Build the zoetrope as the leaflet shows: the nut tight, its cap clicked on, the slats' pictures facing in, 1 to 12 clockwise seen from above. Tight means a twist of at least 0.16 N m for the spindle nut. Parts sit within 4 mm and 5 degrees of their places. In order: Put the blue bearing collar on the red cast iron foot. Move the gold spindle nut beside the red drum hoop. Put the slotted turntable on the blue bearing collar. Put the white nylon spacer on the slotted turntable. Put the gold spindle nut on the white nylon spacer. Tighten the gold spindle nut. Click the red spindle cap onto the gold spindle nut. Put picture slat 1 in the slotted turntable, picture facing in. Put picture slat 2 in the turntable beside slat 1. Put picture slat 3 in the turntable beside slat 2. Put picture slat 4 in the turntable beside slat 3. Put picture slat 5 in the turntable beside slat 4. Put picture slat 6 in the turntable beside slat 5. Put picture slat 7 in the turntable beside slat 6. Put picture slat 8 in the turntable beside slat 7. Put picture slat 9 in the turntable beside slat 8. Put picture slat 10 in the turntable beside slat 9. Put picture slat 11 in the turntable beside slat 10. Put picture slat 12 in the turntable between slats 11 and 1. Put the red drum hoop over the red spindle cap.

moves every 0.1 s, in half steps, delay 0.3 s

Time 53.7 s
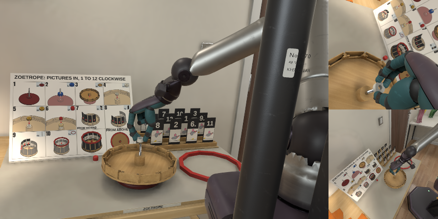C515 R489576457500600500407500537013t515533624i524561625m506560625r490543556l478542551e589478432

Ri498492497
hold
hold
hold
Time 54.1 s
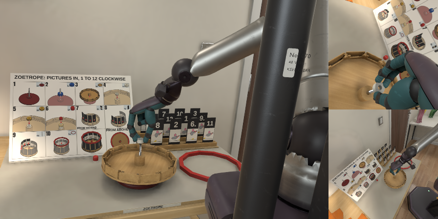C515 R489576457500600500407500537013t515532625i524561625m507560625r490543556l478542551e589477432

R503498497500502500500
R504502499
R504506499
R501510499
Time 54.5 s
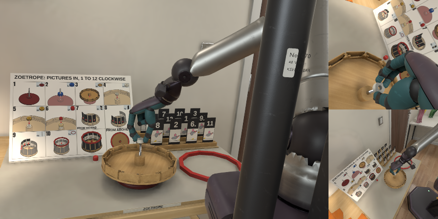C515 R489576457500600500407500537013t515532625i524561625m507560625r490543556l478542551e589477432

R501512499
R501512499
R503512497
R503512497
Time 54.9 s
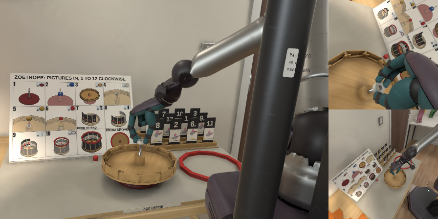C515 R489577457500600500408500538013t515532625i524561625m507560625r490543556l478542551e588477432

R501512499
R501512499
R501512499
R501512499
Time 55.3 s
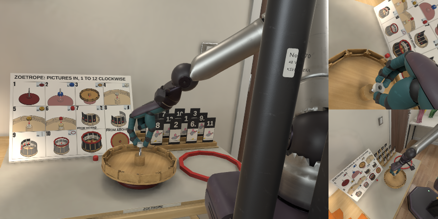C515 R489580457500600500408500538013t515532625i524561625m507560625r490543556l478542551e586477432

R503514497
R503514497
R503512497
R501512499
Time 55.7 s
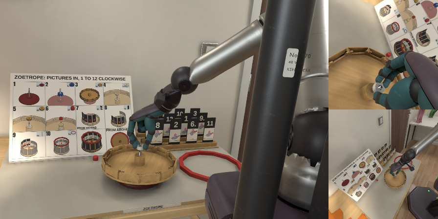C515 R489582457500600500408500538013t515532625i524561625m507560625r490543556l478542551e585477432

R500512497
R501512499
R501512499
R501510499
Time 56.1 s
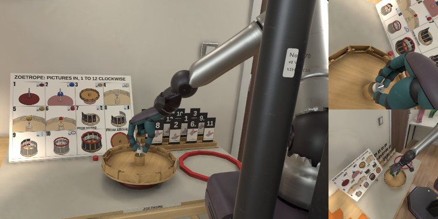C515 R489584457500600500408500538013t515532625i524561625m507560625r490543556l478542551e583476433

hold
hold
hold
Rt502511497i499494498m499496498
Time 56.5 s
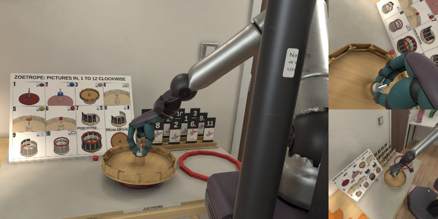C515 R489586457500600500408500538013t515532625i524561625m507560625r490543556l478542551e581476433

Rt501504499i500498499m500498499
Rt500499500i500501500m500501500
Rt500497500i500503500m501503500
Rt500495500i500505500m500505500
Rt500491499i500510500m500511500r500498503l500499504
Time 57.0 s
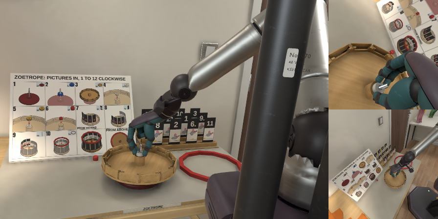C515 R489586457500600500408500538014t515531625i524561625m506560625r490543556l478542551e580476433

Rt500493499i500507500m500509500r500497504l500499503
Rt500496499m500505500r500499505l501498506
Rr500499503l500500503
Rt500501500l500500503
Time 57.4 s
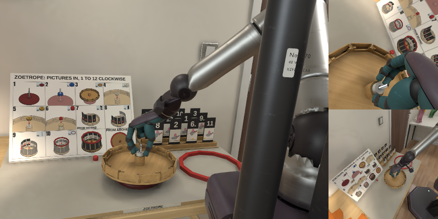C515 R489586457500600500408500538025t515526625i524567625m507566625r490543557l478541551e580476433

Rr500500502l500500502
Rr500500502
Rr500500502
Rr500500502l501500501
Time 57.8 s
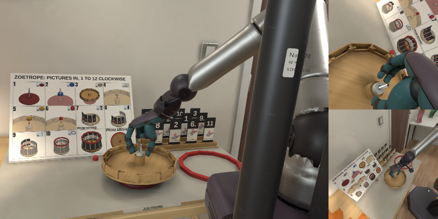C515 R489586457500600500408500538033t515522624i524571625m507571625r490540562l478540557e580476433

Rr500500502
Rr500500502
Rl500499501
R503492497
R503478497
R503472497
R503476497
hold
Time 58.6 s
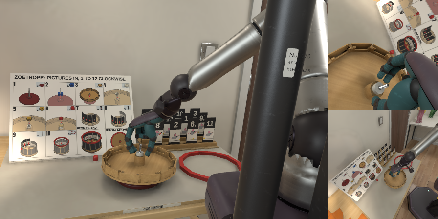C515 R489586457500600500408500538033t515523624i524571625m507571625r490540566l478539559e580476433

hold
hold
hold
Rt500499501i500502501
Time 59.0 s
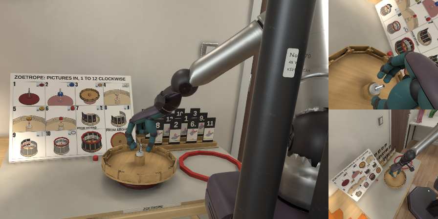C515 R489583457500600500408500538033t515523624i524571625m507571625r490540566l478539560e583476432

Rt500492502i499510502m499492496
Rt500480502i496522502m498476477
Rt500471499i494527499m499475462
Rt500473497i493523497m498485461
Ri494514496m501495472
Rm501498490
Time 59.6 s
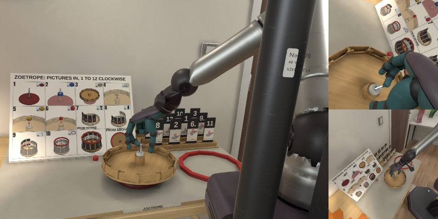C515 R489583457500600500408500538045t515510626i522587628m507553611r490540566l478539560e583476432

Rm501499494
Ri499501500
R501488499t500511502i499482502
R503472500
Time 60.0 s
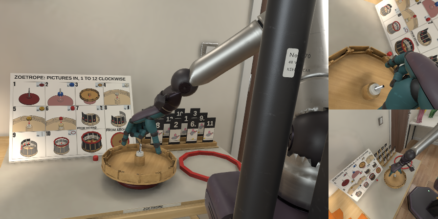C515 R489583457500600500408500538071t515488623i516605624m506543577r490540566l478539560e583476432

R509464521501502499500t500514501
R524474554500508500500t500510500i500491500e546528517
R536492587500512500500t500509499i500490499e550544529
R546512609500514500500t500509500i500490500e547554538
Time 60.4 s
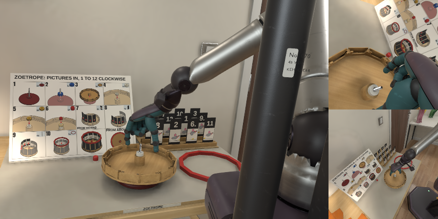C515 R489580457500600500408500538053t515498625i515589626m506543574r490540566l478539560e584476432

R548524614500514500500t500510500i500491500e540558539
R548530614500514500500t500511500i500495500e532558539
R547538610501514501500t500509500i500496500e525560537
R544548604503514500500t500500499i500495499e518564539
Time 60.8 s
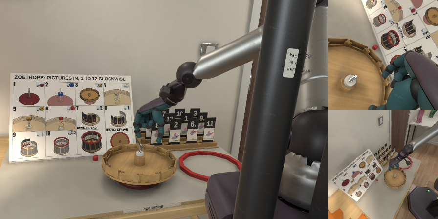C515 R495579471500600500410500544036t515510625i515578625m506543574r490540566l478539560e592482436

R538556586503512500500t500506499i501489498m500500498r500500498l501500498e508558534
R526558559t500502500i500497500m500501500r501500500l501500500
R513546531t501510499i501493499m500500499r500500499l500500499
R507528510500502500500t500500501i499506501m500500501r500500501l500500501
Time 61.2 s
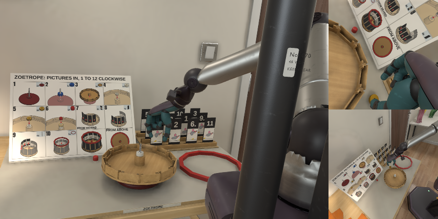C515 R502586490500600500414500551025t515518624i515572625m506543574r490540566l478539560e597492442

Rt500499500m500500501
hold
hold
hold
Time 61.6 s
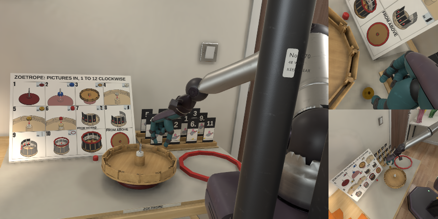C515 R504594495500600500415500553020t515522624i515571625m506543574r490540566l479539559e597498446

hold
R501512499
R501528499
R501546499
R501552499
R501550499
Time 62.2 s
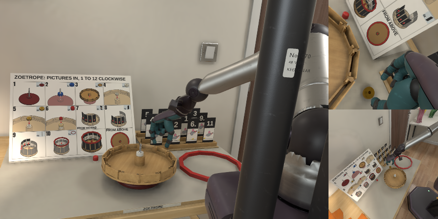C515 R504594495500600500415500553022t515521624i515573625m506544574r490540566l479539559e597498446

R501542499
R501528499
hold
hold
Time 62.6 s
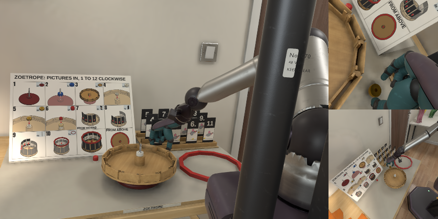C515 R504602496500600500415500553022t515521624i515573625m506544574r490540566l479539559e594501448

hold
hold
Rt500505500i500495500
hold
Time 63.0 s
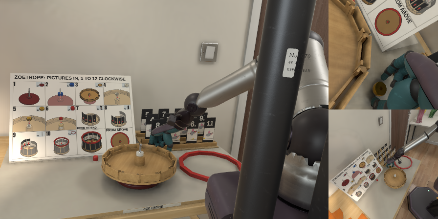C515 R504606496500600500415500553022t515521624i515573625m506544574r490540566l479539559e592502449

Rt500505500i500495500
Rt500504500i500495500
Rt500503500i500495500
Rt499503500i500494500
Rt499501500i500496500
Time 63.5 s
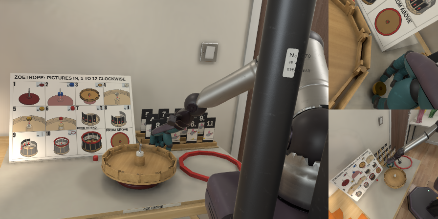C515 R504606496500600500415500553015t515526624i515568625m506544574r490540566l479539559e592502449

Rt500504499i501494498
Rt502510497i502490496m500500497r500500497l500500498
Rt502515496i502486496l501500497
Ri502488496m500500497r500500497
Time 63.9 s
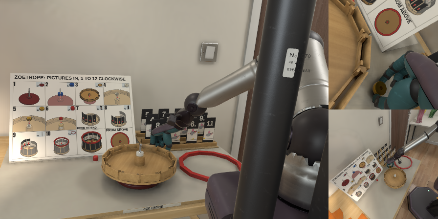C515 R504606496500600500415500553012t515527624i515565626m506544574r490540566l479539559e592502449

Rm500500497r500500497l501501497
Ri502487496m500500497r500500497
Rm500500497r500500497l500500498
Rm500500497r500500497l500500498
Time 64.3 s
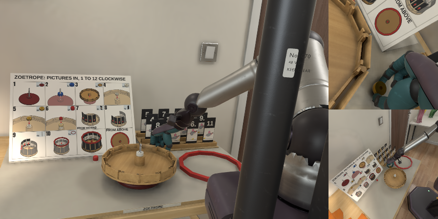C515 R504606496500600500415500553010t515528624i516563625m506544571r490540563l479539557e592502449

hold
R501494499m500500497r500501498l500501498
R500478497
R502456496m500500497r500501498l500501498
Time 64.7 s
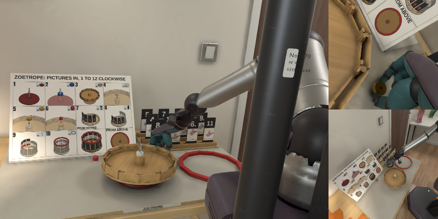C515 R504606496500600500415500553010t515528624i516563625m507544567r490540559l479540553e592502449

R499424490500496500500e533482482
R495398480500488500500e543482478
R488394462500476500500i502488496m500501499r499502499l500501499e550494480
R481406446500466500500e546506487
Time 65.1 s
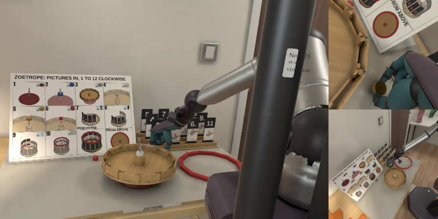C515 R504602496500600500415500553010t515528624i515563625m507544564r490541557l478541552e593501448

R475430433500458500500
R473448429500454500500
R472460427500454500500
R473466426499452501500
